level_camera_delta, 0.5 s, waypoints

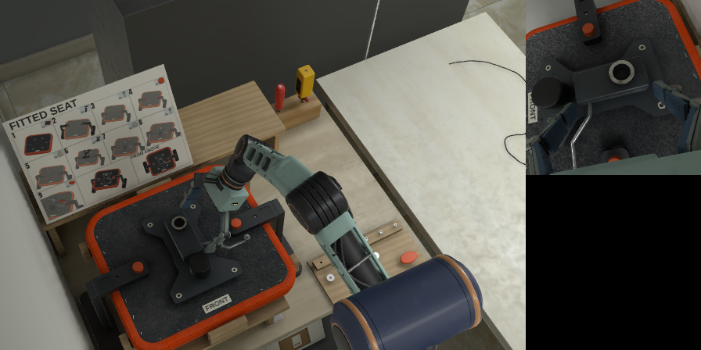R -117 1587 851, -48 84 -25, -47 0 88, 129. Base. Camera 1865, 3 84 54, 100 -3 0

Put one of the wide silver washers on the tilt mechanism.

R531425512500500499500 B500500500
